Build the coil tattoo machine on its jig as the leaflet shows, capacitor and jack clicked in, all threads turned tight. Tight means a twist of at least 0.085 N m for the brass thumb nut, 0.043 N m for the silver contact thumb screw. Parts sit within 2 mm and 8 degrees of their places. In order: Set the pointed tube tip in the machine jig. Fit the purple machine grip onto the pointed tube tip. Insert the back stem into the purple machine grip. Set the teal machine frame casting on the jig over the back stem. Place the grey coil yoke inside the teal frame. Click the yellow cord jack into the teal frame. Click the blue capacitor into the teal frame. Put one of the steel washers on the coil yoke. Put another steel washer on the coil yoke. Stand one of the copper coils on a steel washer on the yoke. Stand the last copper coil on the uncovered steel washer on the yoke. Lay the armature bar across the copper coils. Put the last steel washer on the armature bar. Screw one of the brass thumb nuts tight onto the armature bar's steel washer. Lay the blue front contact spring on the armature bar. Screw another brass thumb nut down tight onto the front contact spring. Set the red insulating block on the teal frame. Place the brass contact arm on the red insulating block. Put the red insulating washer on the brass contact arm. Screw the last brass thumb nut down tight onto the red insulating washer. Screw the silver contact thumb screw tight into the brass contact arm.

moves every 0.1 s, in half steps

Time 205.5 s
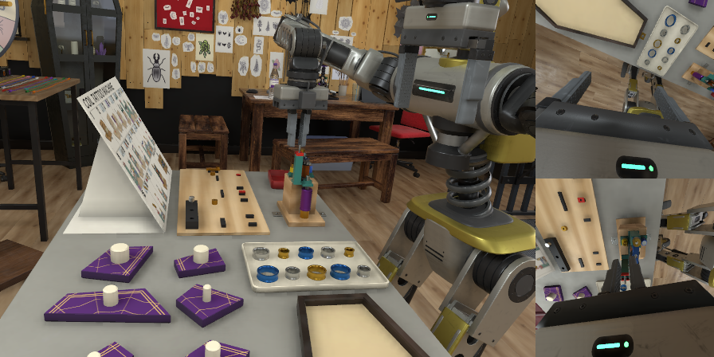C517 R518554489500600500593500536015e516493561 L554518392500600500466500594110e609489354

R444536504500466500500
R434542505500464500500
R430544506500464500500
R430544506500462502500e491522493
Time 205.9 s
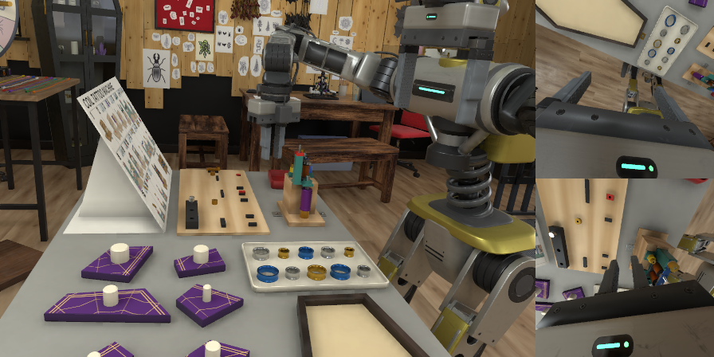C517 R504563490501600500581499559022e514499561 L554518392500600500466500594110e609489354

R430544506500462502500e490520489
R430544504500462500500e491518491
R430546504498464500500
R430544504498464502500
